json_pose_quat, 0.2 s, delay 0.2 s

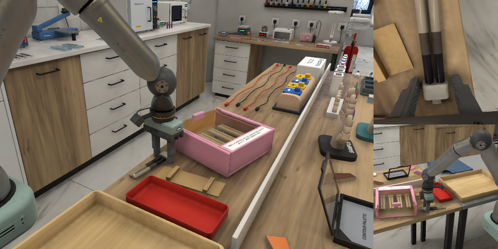R 418 -269 835, 3 -1 -100, 16 99 0, 44. Camera -198 -680 1283, 79 44 -42, 50 -87 3
{"arm": {"position": [0.418, -0.269, 0.835], "rotation": [0.014, 0.079, 0.997, -0.002], "gripper": 0.044}}

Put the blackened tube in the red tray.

{"arm": {"position": [0.418, -0.269, 0.836], "gripper": 0.000}}
